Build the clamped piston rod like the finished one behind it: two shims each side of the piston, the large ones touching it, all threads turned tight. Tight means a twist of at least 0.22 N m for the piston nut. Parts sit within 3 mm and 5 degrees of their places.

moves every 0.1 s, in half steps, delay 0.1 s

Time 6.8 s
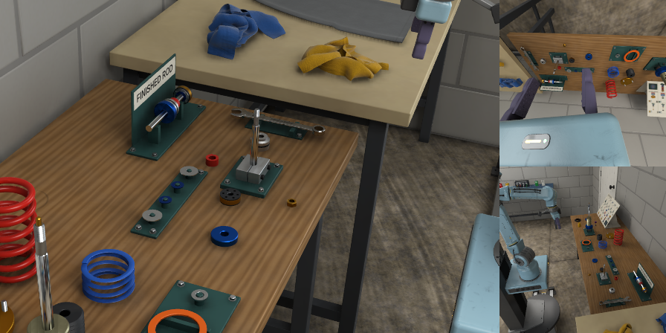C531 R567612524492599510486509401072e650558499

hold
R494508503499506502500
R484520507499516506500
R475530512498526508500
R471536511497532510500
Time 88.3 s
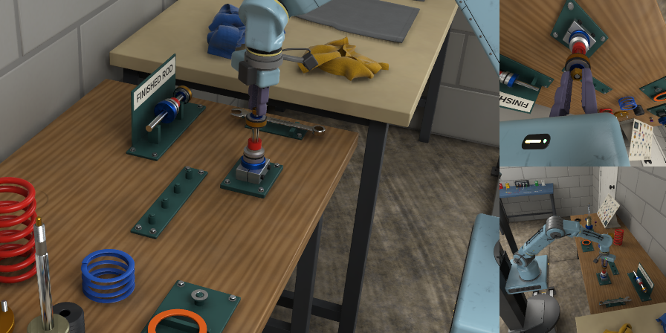C531 R516675594500600499534499406016e585585577

R487502502502608501500e482496479
R488502505502612501500
R488502505500610500500
R489502508500610500500
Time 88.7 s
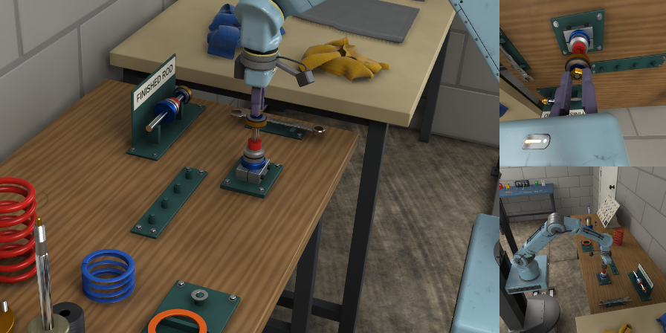C531 R514675594500600500463500407016e583584573

R491502509502612501500
R492502511502614501500
R495502513502614501500
R498502512502616501500e486500479
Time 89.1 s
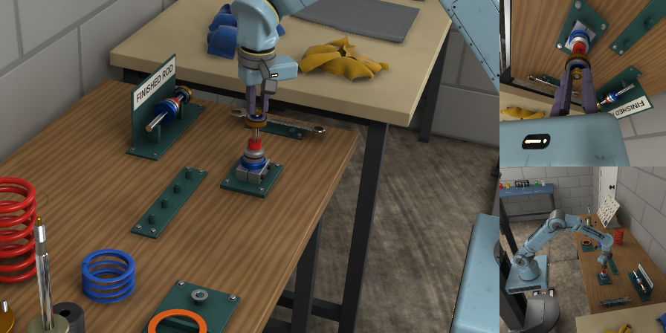C531 R513675595500600500406500467016e578584567

R499502513502616501500
R502502513502616501500
R503502511502616501500
R506502510500616500500
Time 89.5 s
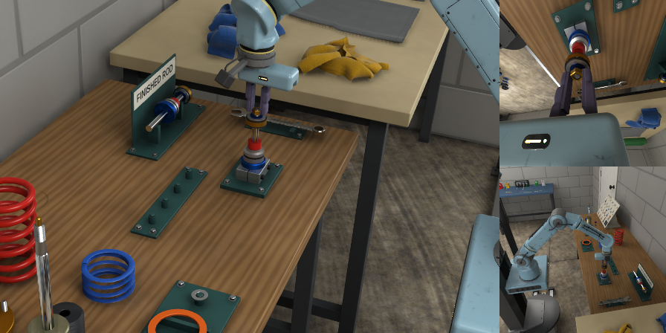C531 R513675597500600500420500560016e573583560

R507502508500618500500
R508502507502616501500
R510502503502618501500e486500472
R509502500500618500500e486500472
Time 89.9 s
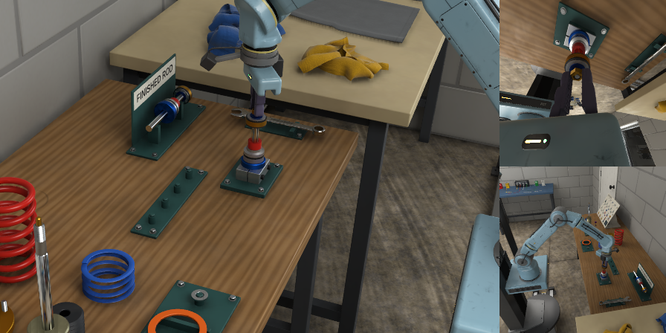C531 R515675598500600500486500599016e570583555

R507502499500614500500e483502468
R506502497500598500500
R504502497500578500500
R503502499500546500500
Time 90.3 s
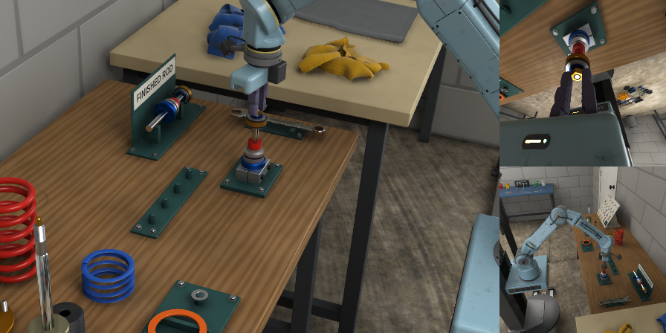C531 R516675597500600500560500580016e567584548

hold
R500502500500502500500
hold
R500502500500500500510
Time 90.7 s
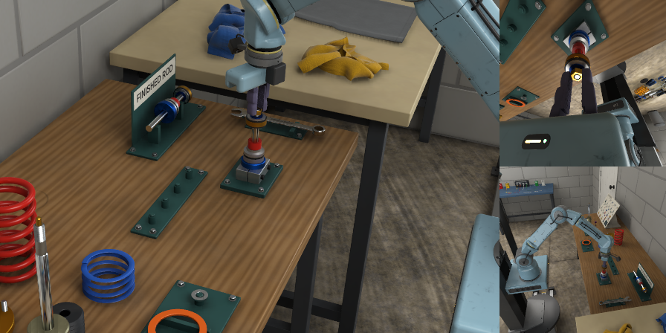C531 R516675597500600499570500571016e566584546

hold
hold
hold
R500500500500496500500
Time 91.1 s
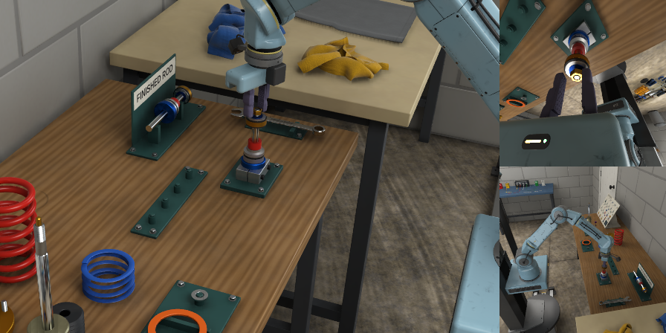C531 R516675597500600500571500571026e566584546

R500498504500474500500
R500498509500444500500
R497498510500416500500
R492498507500396500500
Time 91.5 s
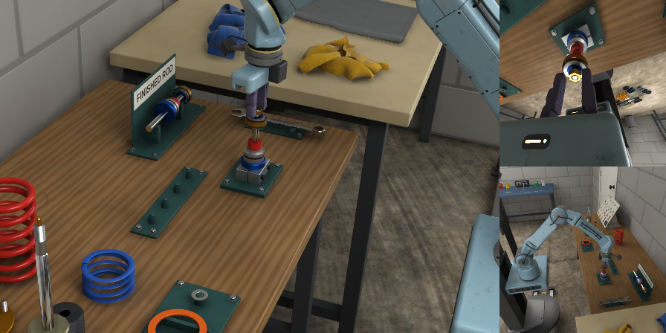C531 R516675598500600500546500589026e567584549

R489498503500388500500
R488500500500382500500e518500537
R488500498500384500500e519500536
R489500496500382500500e515502531
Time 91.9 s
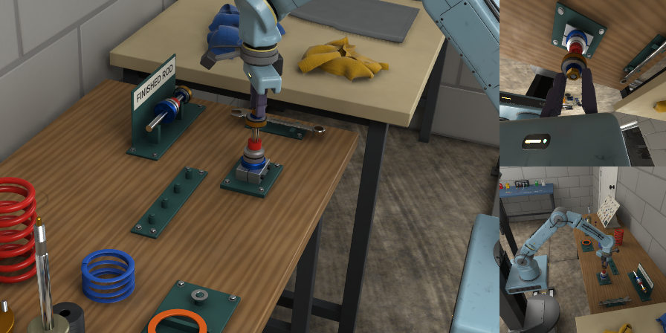C531 R514675599500600500463500593026e571584556

R490500492500386500500e513502526
R491500491500384500500e515502527
R494500490500384500500e516502525
R498500487501382498500e516500525
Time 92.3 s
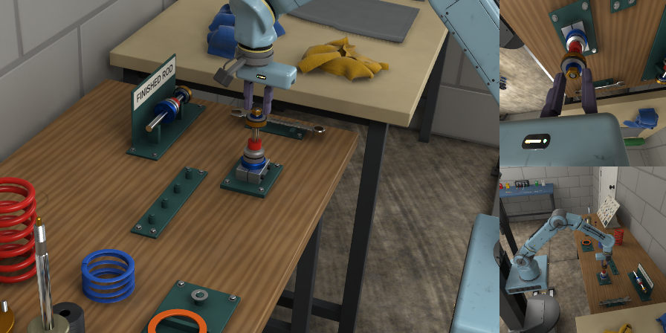C531 R512675597500600500402500519026e575584564

R501500487501384498500
R502500488500384500500
R506502489500386500500
R508500490500384500500
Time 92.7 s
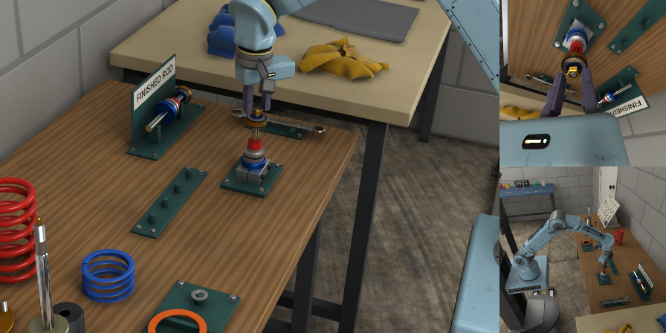C531 R512675594500600500416500445026e578584567

R509500491500388500500
R510500494500388500500e523504529
R511500497500390500500e525506530
R512500500500390500500e523506529
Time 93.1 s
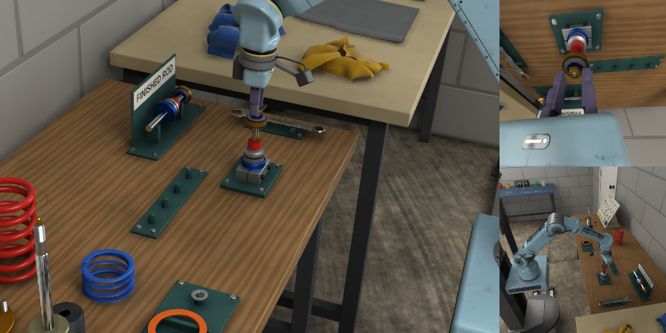C531 R514675593500600500487500401026e582584573

R513500501500390500500e521506528
R511500504500392500500e520508527
R508500507500396500500e517510528
R508500507500396500500e517512528
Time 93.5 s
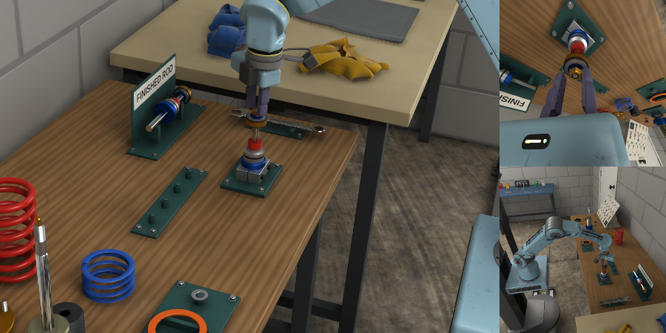C531 R516674593500600500564500423026e587586579

R507500508500400500500e515512527
R506500510500398500500e513514526
R503502511500398500500e518528542
R500502512500396500500e525552566
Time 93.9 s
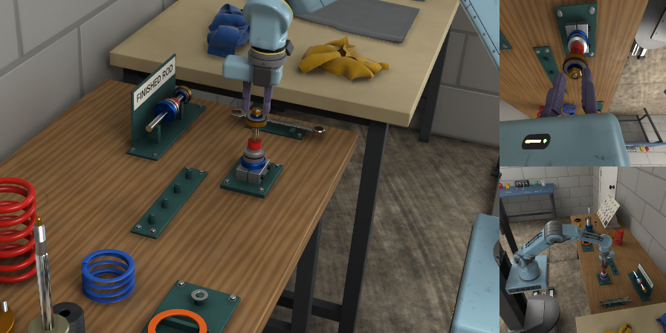C531 R518674595500600500600500490026e591588585

R498500512500398500500e525568575
R495500509500406500500e516558554
R491504504500422500474e501532523
R494504499500450500500e494512506
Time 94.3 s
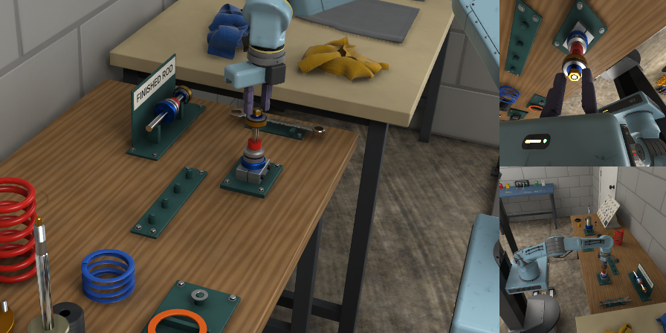C531 R517675597500600500577500564024e595602599

R496502498
hold
hold
hold
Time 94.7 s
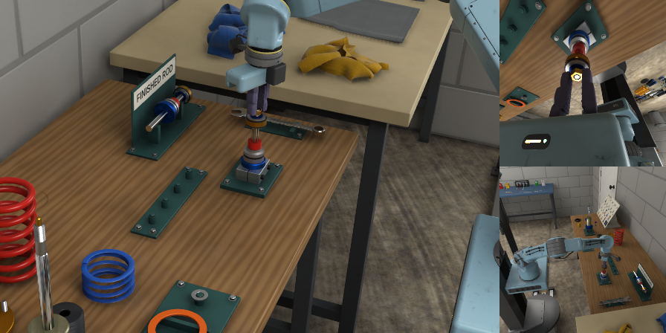C531 R516675597500600500570500571016e595602599

hold
hold
R503500499500530500500
R504500497500562500500
R503502495500586500500e489464466
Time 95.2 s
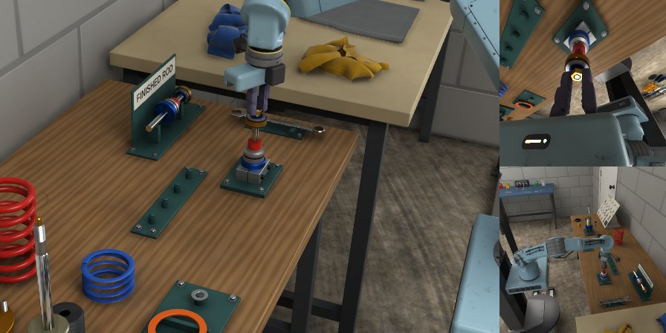C531 R516675597500600500580500560016e595602599

R501502494500600500500e477438435
R499500493500604500500e473442433
R498500495500602500500
R496500495500602500500
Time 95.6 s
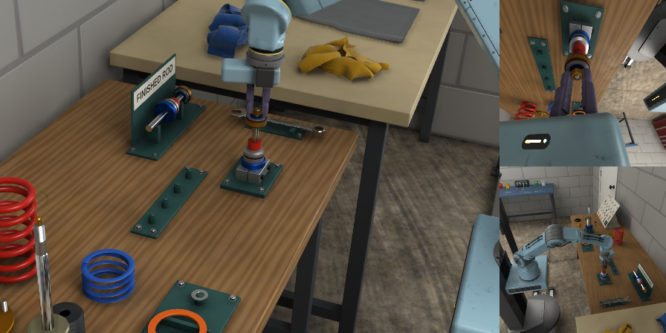C531 R517675595500600499600500490016e591592588

R494500494500602500500
R493500496500604500500
R490500497500604500500
R489500499500606500500
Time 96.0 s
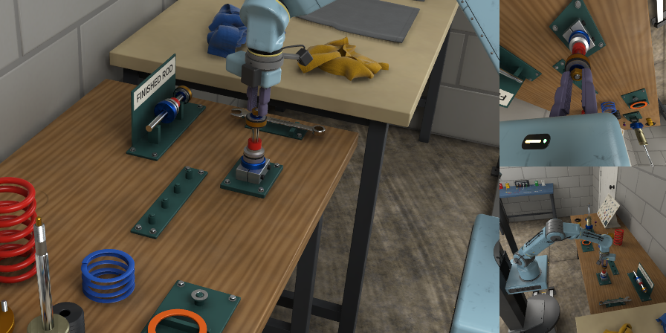C531 R516675594500600499565500424016e588588582

R488500500502606501500
R489500503502606501500e482494479
R488500505500608500500e483496481
R490500506500610500500e481496476
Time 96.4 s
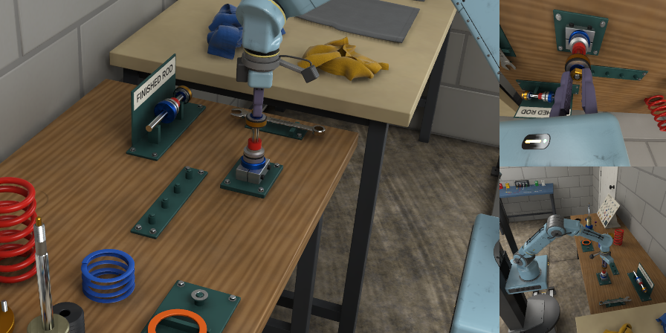C531 R515675594500600499480499402016e583585575

R489500508502612501500e480496473
R490500510502612501500
R492500511502610501500
R495500513502614501500
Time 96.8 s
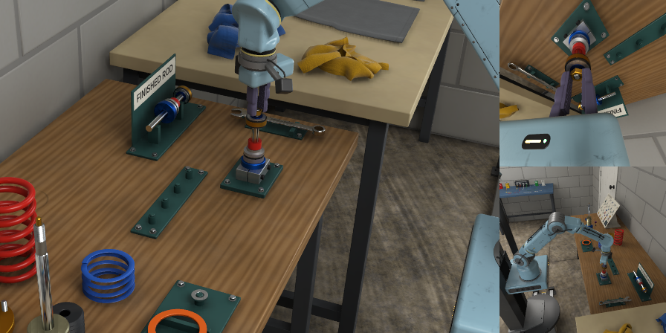C531 R513675594500600500419500441016e580585571

R497500514502614501500
R499500513502612501500
R499500513502614501500e485500478
R502500513500616500500e486500479
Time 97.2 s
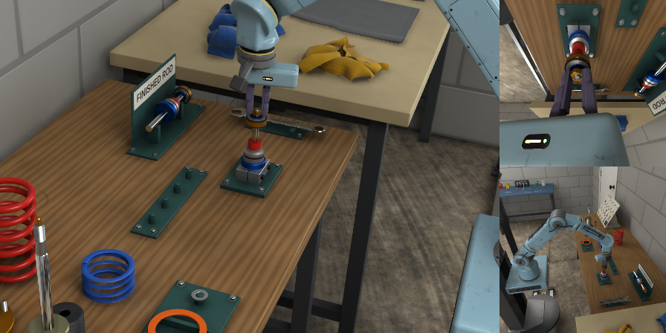C531 R513675596500600500403500523016e576584565

R505500512500618500500e484498475
R506502510502618501500e483498472
R507502508502618501500e484498471
R509502505500618500500e485500469
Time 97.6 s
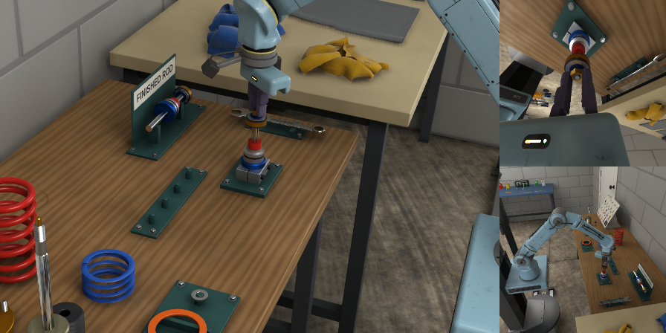C531 R514675597500600500456500590016e573583559

R510502503500616500500e483500468
R509502500500616500500e482500467
R507502499500606500500e483502468
R505502498500588500500
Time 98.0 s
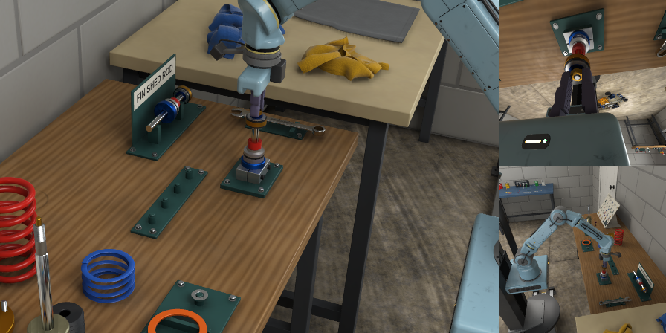C531 R516675598500600500541500591016e569583552

R503502499500560500500
R502500501501526498500
hold
hold
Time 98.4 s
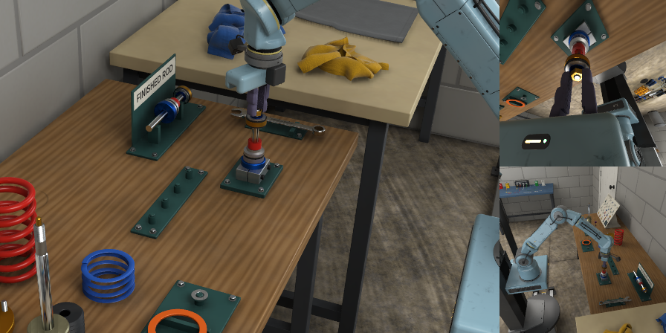C531 R516675597500600500570500571016e567584548

R499500502500500500510
hold
hold
hold
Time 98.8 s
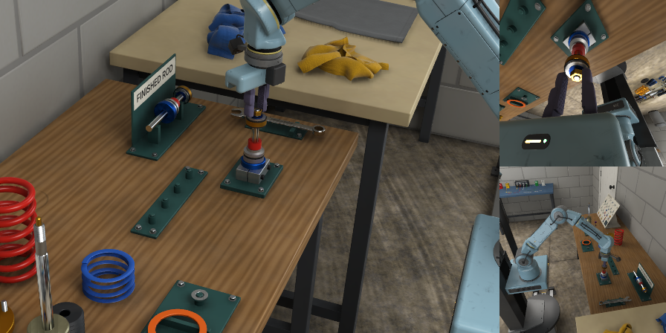C531 R516675598500600499571500571026e567584548

R500500500500494500500
R501500503500470500500
R500500509500440500500
R497498510500412500500
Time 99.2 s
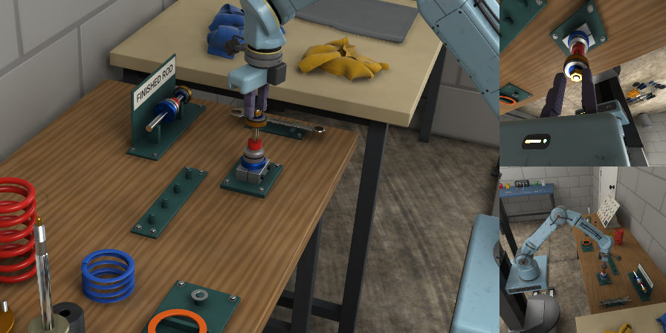C531 R516675598500600500558500581026e567584549

R492498507500394500500
R489498503500384500500
R488500500500384500500
R489500496500382500500
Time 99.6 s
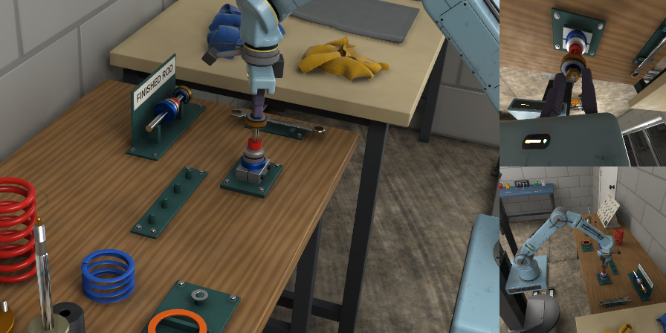C531 R514675599500600500482500598026e571584555

R489500494501384498500
R490502492501384498500
R491502491500382500500
R494500490500382500500e519500531
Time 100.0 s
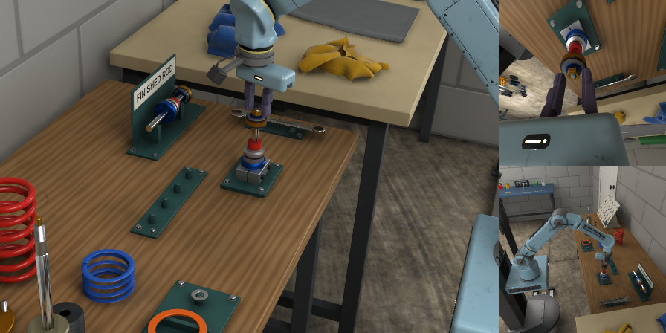C531 R512675598500600500413500549026e573584561

R498498487500384500500e520500529
R501500487500382500500e520500527
R502500488500384500500e519502524
R506500489500386500500e519502524
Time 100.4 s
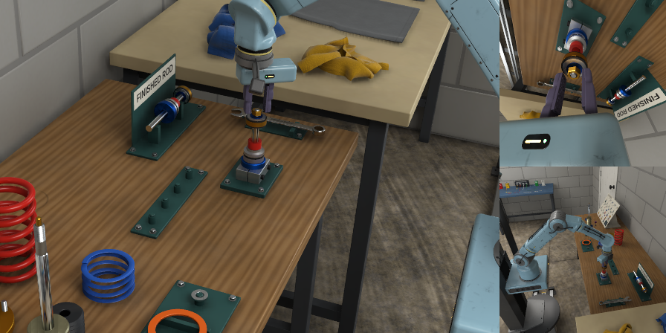C531 R512675595500600500407500463026e577584567

R508500490501388498500e519502524
R509500491501388498500
R510502494500388500500
R511500497500390500500
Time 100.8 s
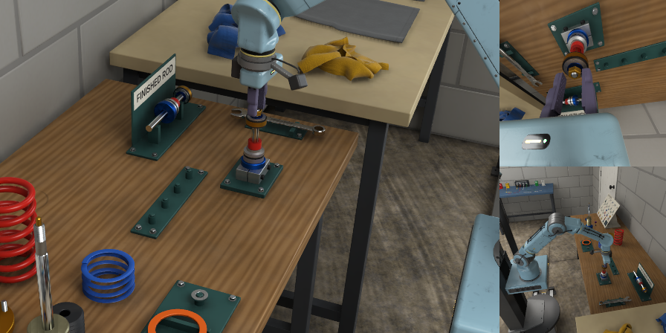C531 R513675593500600500467500405026e582585572

R512500500500392500500
R512500502500390500500
R511500504500392500500
R509500505500394500500e519512531
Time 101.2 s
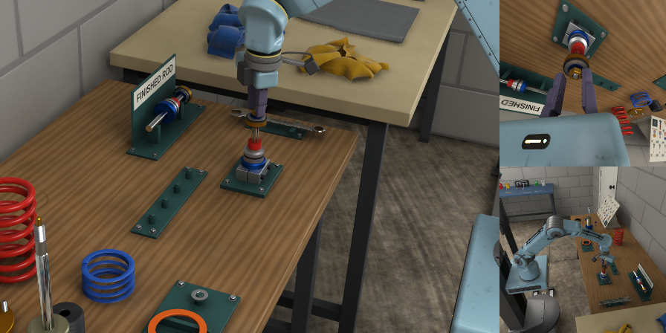C531 R516675593500600500547500412026e586586578

R508500507500396500500e518514533
R508500511500398500500e516514529
R504500509500398500500e514518528
R503502511500400500500e514524533
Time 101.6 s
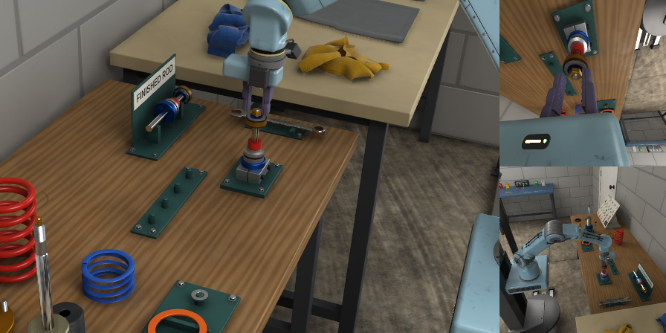C531 R518675595500600500596500471026e590588584

R500502512500400500500e518536546
R499500511500400500500e521554562
R495502509500408500500e516554554
R493502505500422500474e502534529
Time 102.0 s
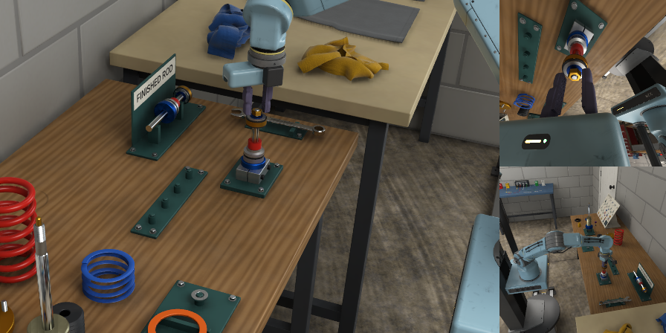C531 R517675597500600500589500545026e594596594

R493502501500446500500
R496502498500478500500
hold
hold
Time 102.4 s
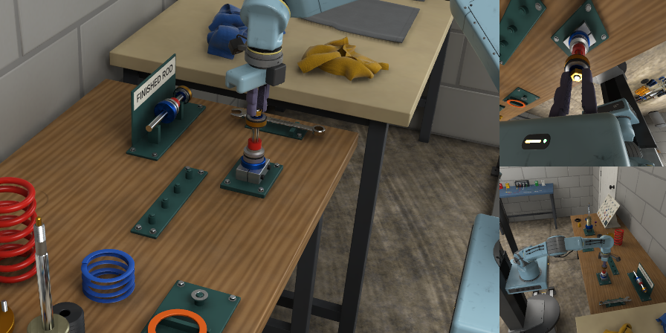C531 R516675597500600500570500571017e594601598

hold
hold
hold
R503502499501530498500
R504502497500562500500
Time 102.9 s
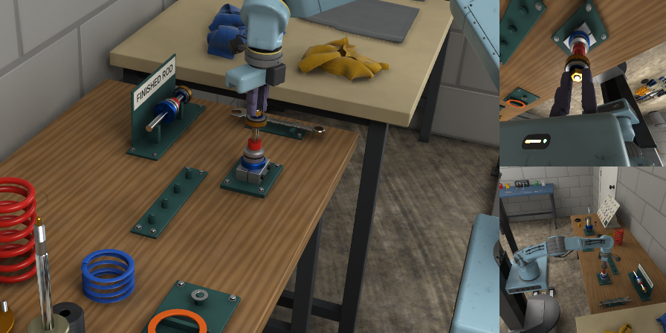C531 R516675597500600500572500569016e594601598

R503502495500586500500e488462464
R502502492500602500500e472438430
R499502493500608500500e471444429
R498500492500606500500
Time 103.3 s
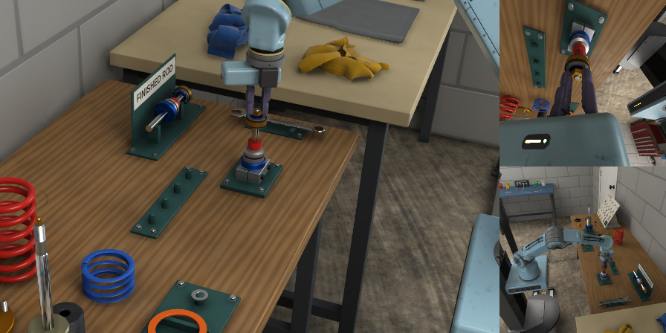C531 R517675596500600500600500508016e592593590

R497500494500604500500
R494500494500604500500
R491500495500604500500
R490500497500604500500
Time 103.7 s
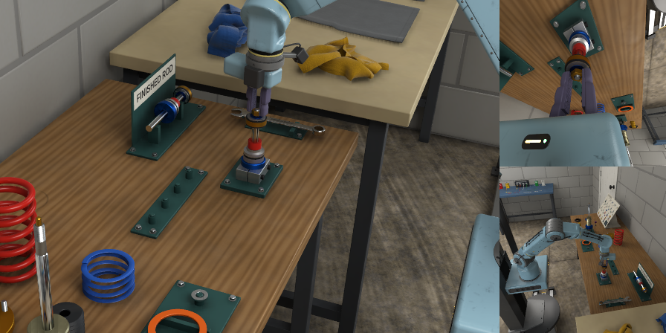C531 R517675594500600499576500435016e588587581

R489500499500606500500
R488500500500608500500
R487500502500608500500e480496478
R488502505502612501500e480498478
